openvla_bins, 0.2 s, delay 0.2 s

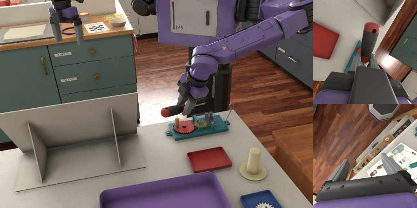R -332 -246 1210, 6 85 52, 90 18 -39, 94. L 93 13 1083, -25 69 68, -51 -69 52, 27. Base. Camera 730, -6 -85 -52

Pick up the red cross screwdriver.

128 128 128 128 128 128 255 135 118 128 121 151 169 1 128 128 128
